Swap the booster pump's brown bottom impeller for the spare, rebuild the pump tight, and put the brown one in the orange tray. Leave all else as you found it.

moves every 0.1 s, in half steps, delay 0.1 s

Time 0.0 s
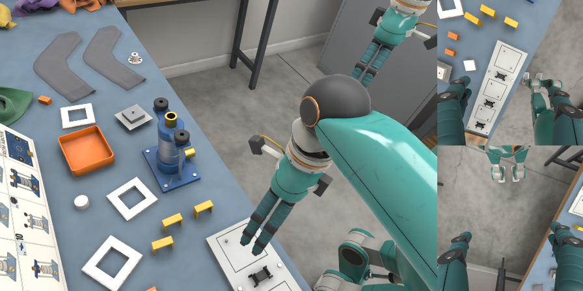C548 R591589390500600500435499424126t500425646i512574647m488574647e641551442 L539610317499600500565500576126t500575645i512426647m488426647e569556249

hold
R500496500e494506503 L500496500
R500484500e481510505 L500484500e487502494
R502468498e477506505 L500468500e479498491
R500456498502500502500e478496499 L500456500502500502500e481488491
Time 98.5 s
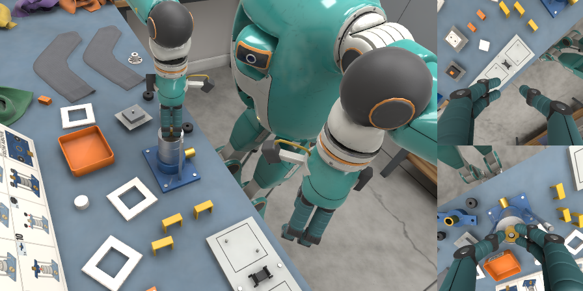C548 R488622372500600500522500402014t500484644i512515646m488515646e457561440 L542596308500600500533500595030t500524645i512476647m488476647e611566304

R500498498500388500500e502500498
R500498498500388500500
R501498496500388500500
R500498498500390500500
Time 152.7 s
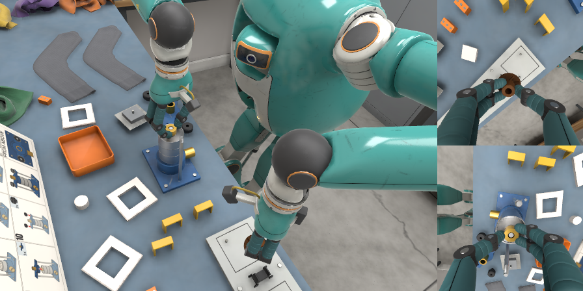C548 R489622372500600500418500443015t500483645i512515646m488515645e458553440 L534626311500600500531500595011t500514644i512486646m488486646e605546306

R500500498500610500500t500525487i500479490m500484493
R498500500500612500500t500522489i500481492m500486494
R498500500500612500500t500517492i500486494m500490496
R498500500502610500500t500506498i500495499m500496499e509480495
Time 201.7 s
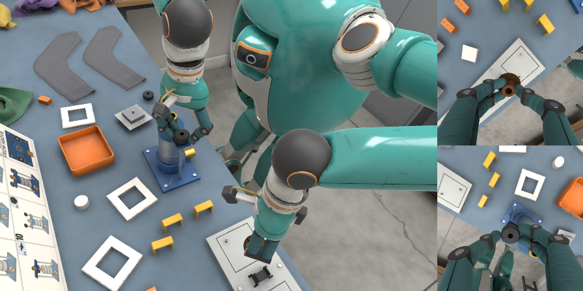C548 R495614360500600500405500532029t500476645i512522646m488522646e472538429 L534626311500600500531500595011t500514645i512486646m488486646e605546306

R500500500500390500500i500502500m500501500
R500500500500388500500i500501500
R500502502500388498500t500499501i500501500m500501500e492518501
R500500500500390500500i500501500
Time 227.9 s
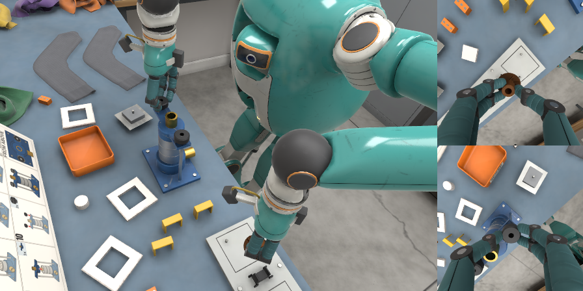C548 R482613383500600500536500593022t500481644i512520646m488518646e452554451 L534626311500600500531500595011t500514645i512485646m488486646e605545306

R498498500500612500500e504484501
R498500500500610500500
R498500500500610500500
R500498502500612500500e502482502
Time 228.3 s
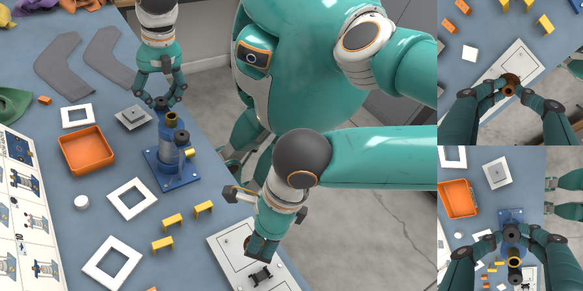C548 R482614383500600500593500536022t500481644i512520646m488518646e452551452 L534626311500600500531500595011t500514645i512485646m488486646e605545306

R500498502500610502500
R500500502500610502500
R500500502500612500500e504482503
R500500502500612500500
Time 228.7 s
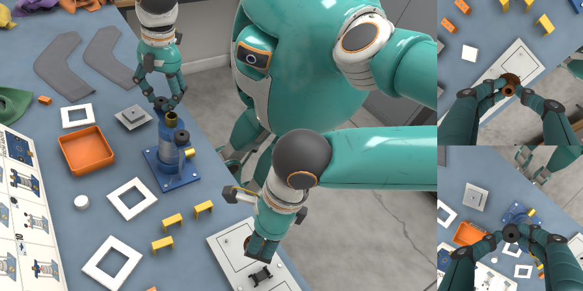C548 R481614383500600500589500455022t500481644i512520646m488518646e453548452 L534626311500600500531500595011t500514645i512485646m488486646e605545306

R500500500502610500500
R500500500502610500500e506480499
R500500500500612500500
R502500500500612502500
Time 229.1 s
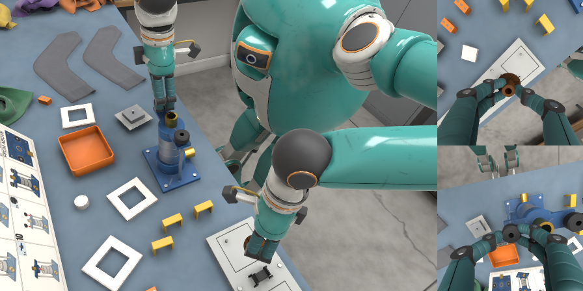C548 R481614384500600500527500404022t500481644i512520646m488518646e454544452 L534626311500600500531500595011t500514645i512485646m488486646e605546306

R502500500500610502500e508478499
R500500500500612500500
R500500500500612500500e510476499
R500500500502612500500
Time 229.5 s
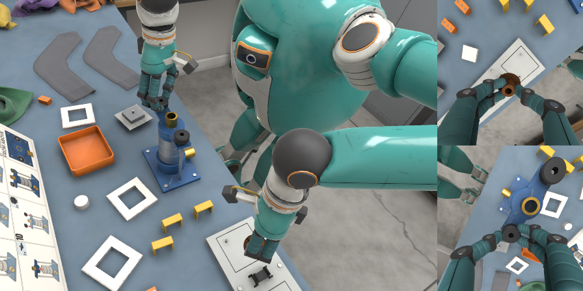C548 R482614384500600499446500416022t500481644i512520646m488518646e455540452 L534626311500600500531500595011t500514645i512485646m488486646e605545306

R500500498502610500500
R500500498500610500500t500531484e513474496
R500500500500610500500
R500500500500612500500
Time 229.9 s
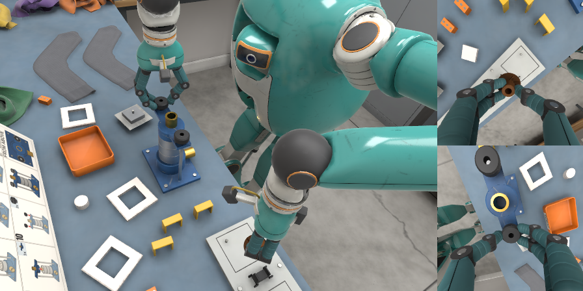C548 R482614384500600500401500483022t500481644i512520646m488518646e458534452 L534626311500600500531500595011t500514645i512485646m488486646e605546306

R498500498502612500500t500524489i500479492m500482493e517472496 Li500513495m500512495
R498500498502612500500t500509497i500493498m500494498
R498500500500596500500t500499500i500501500m500501500
R498500500500518500500t500498500i500502500m500502500
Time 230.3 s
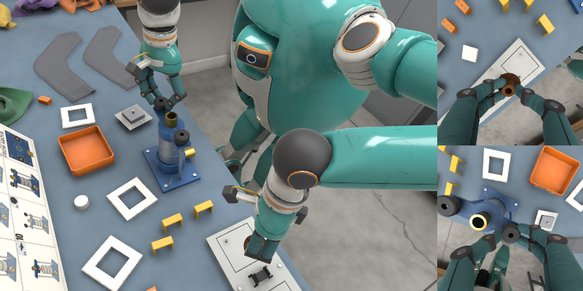C548 R482614383500600500421500561023t500479645i512520646m488519646e461529450 L534626311500600500531500595011t500514645i512485646m488486646e605545306

R500500502500436500500t500497500i500503500m500503500e490516503
R500500502500396500500i500503500
R500500502500388500500m500502500e485524504
R500500502500390498500
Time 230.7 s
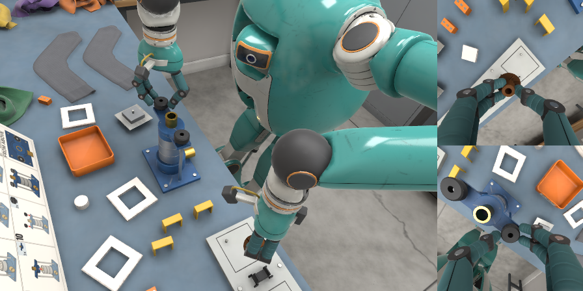C548 R482614384500600500402500520030t500476645i512523646m488522646e460531451 L534626311500600500531500595011t500514645i512485646m488486646e605545306

R500500500500390498500m500502500
R498500500500390500500t500499500e490520503
R498500500498390500500i500501500m500502500
R498500500500390500500t500498500
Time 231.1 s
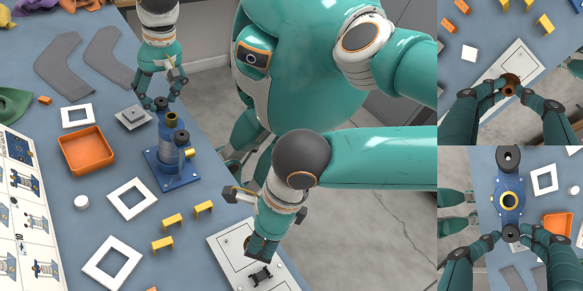C548 R482613384500600500419500441031t500476645i512524646m488523646e457536452 L534626311500600500531500595011t500514645i512485646m488486646e605546306

R500502500500390500500e492520501
R500500500500388498500
R500500500500388498500
R498500498500390500500e494518499
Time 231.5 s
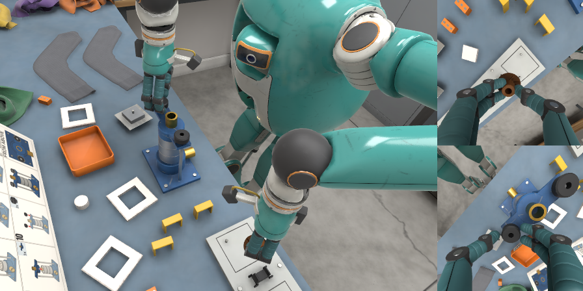C548 R482614384501600500490500401034t500474645i512525647m488524646e455541452 L534626311500600500531500595011t500514645i512485646m488486646e605545306

R498500498500388500500
R500500498500388500500
R500500500500390500500e496514499
R500500500500390500500
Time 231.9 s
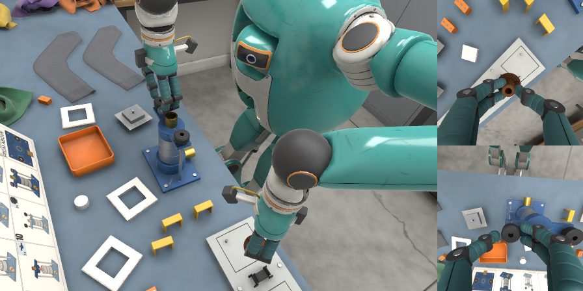C548 R481614383500600500567500426034t500474645i512525646m488524646e453546452 L534626311500600500531500595011t500514645i512485646m488486646e605546306

R500500498500390500500
R500500498500388500500e498514498
R500500500500390500500
R500500500500390500500
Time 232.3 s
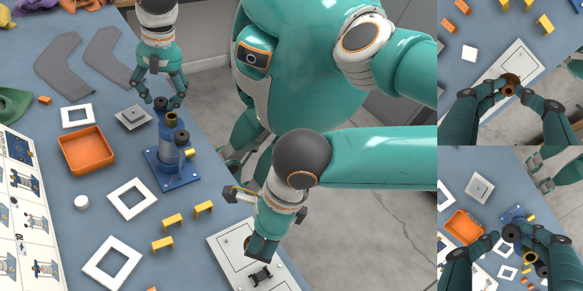C548 R481613383500600500600500500034t500474645i512525646m488524646e453549452 L534626311500600500531500595011t500514645i512485646m488486646e605545306

R502502500500388498500e496514497
R502500498500390498500
R500500500500390500500
R500498500500390500500e500508500
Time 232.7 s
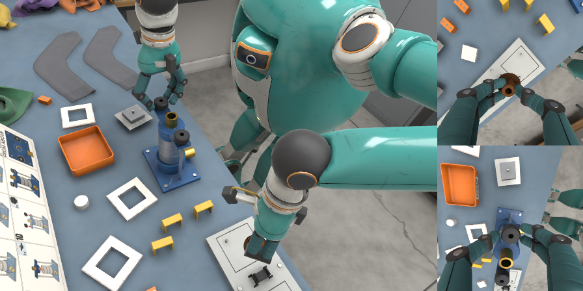C548 R482614383500600500567500574034t500474645i512525646m488524646e452552452 L534626311500600500531500595011t500514645i512485646m488486646e605546306

R502500500500388500500t500503500i500496500m500497500
R502500498498390500500t500504500i500495500
R502502500500396500500m500496500e498510500
R500500500500436500500t500504500i500495500m500496500
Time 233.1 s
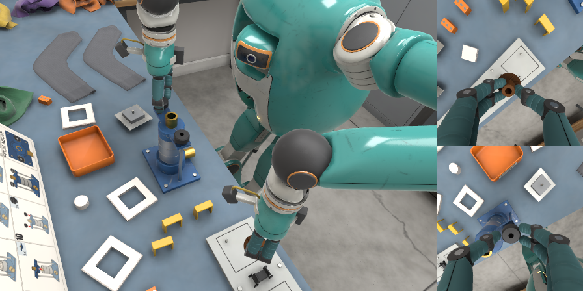C548 R482614383500600500491500600028t500477645i512522647m488522646e452555452 L534626311500600500531500595011t500514645i512485646m488486646e605546306

R500500500500476500500t500501501m500496501
Rt500505499i500496499m500497500
Rt500518493i500486495m500488496
R500500500500510500500t500529485i500477490m500479491
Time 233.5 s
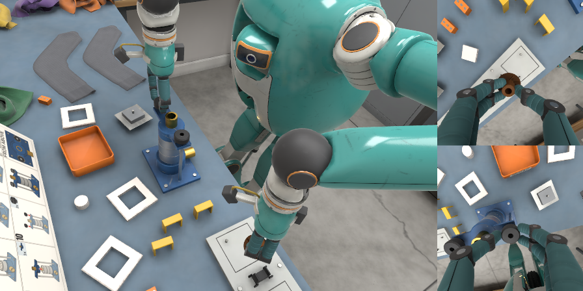C548 R482613383500600500472500596025t500478646i512520647m488520647e452555452 L534626311500600500531500595011t500514645i512485646m488486646e605545306

R498500500500548500500t500531484i500475489m500477490
R498500500500588500500t500531484i500475489m500476489e502488500
R500500500500606500500t500531484i500474489m500475489
R500500500500610500500t500531483
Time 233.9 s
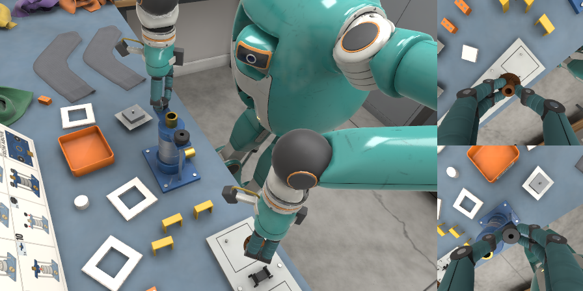C548 R482614383500600500516500599022t500480644i512519646m488519646e452555452 L534626311500600500531500595011t500514645i512485646m488486646e605545306

R500498500500610500500e502486502
R500498500500610500500
R500498500500612502500
R500498500500612502500e502484500
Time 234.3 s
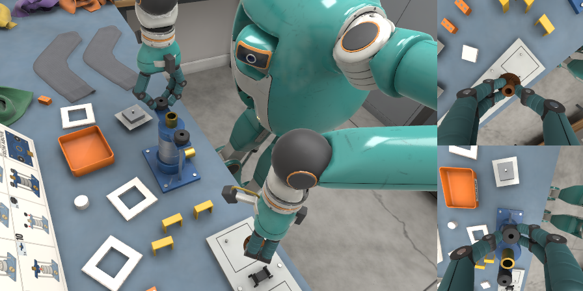C548 R482614383500600500584500554022t500480644i512519646m488519646e452552452 L534626311500600500531500595011t500514645i512485646m488486646e605545306

R500500500500610500500
R500498500500610500500e504482503
R500498500500610500500
R502500500500612502500
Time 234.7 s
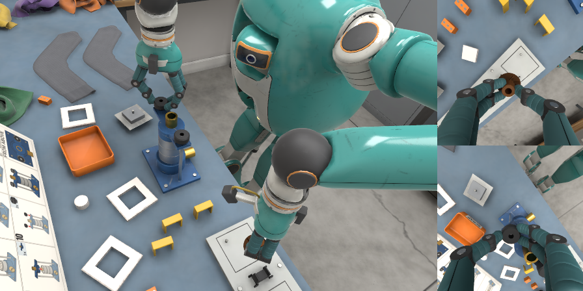C548 R482614384500600500597500474022t500480644i512519646m488519646e452549452 L534626311500600500531500595011t500514645i512485646m488486646e605545306

R502500500500612502500e506480497
R500500500500610500500
R500500500500612500500
R500500500502612500500e506482497
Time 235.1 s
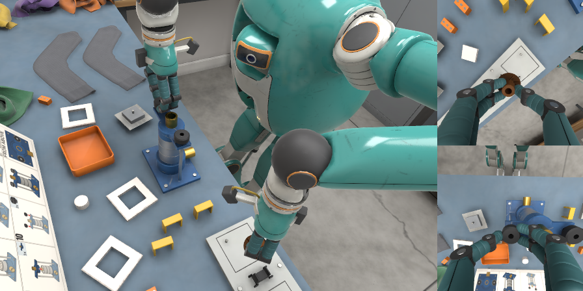C548 R482614384500600500546500411022t500480644i512518646m488519646e453545452 L534626311500600500531500595011t500514645i512485646m488486646e605546306

R500500498502610500500
R500500498500610500500e510474497
R500498500500610500500
R500500500502612500500
